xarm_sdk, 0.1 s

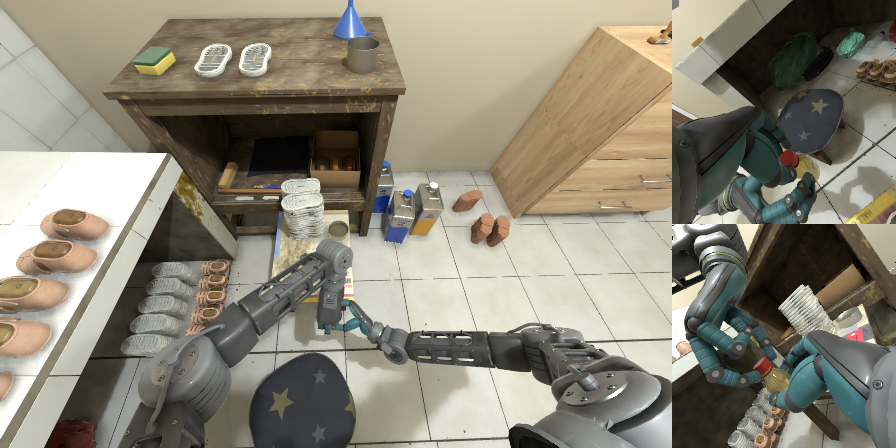R 363 -80 398, 37 91 -17, 93 -35 13, 32, tips 17 23 125, 20 70 126, 4 69 125, -12 66 121. L 360 -75 443, -1 -2 -100, 83 -55 0, 28, tips 15 -25 125, 23 -70 126, 6 -67 124, -10 -42 59. Base. Camera 221 -32 1176, 47 -25 -85, -46 -89 0
right.set_servo_cartesian([362.8, -79.7, 397.7, 142.1, -77.8, 106.3])
right.set_gripper_position(281)
right.move_thumb(17.1, 22.6, 124.8)
right.move_index(19.9, 69.9, 125.6)
right.move_middle(3.9, 68.9, 125.2)
right.move_ring(-12.2, 66.0, 120.6)
left.set_servo_cartesian([360.0, -75.1, 443.4, 179.8, 1.3, 56.5])
left.set_gripper_position(250)
left.move_thumb(15.1, -25.1, 124.5)
left.move_index(23.2, -69.5, 125.5)
left.move_middle(6.1, -67.0, 124.4)
left.move_ring(-9.9, -41.7, 59.5)
base.move(0.0, 0.0, 0.0)

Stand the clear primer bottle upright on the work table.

right.set_servo_cartesian([362.3, -79.5, 397.4, 142.1, -77.9, 106.1])
right.set_gripper_position(153)
right.move_thumb(18.7, 57.3, 112.5)
right.move_index(20.2, 50.2, 119.6)
right.move_middle(4.3, 58.7, 121.3)
right.move_ring(-12.0, 64.1, 120.3)
left.set_servo_cartesian([360.0, -75.2, 444.8, 179.8, 1.2, 56.6])
left.set_gripper_position(303)
left.move_thumb(15.2, -21.7, 124.5)
left.move_index(23.2, -71.8, 125.5)
left.move_middle(6.1, -71.8, 125.4)
left.move_ring(-9.9, -40.8, 65.0)
base.move(0.1, 0.1, 0.0)
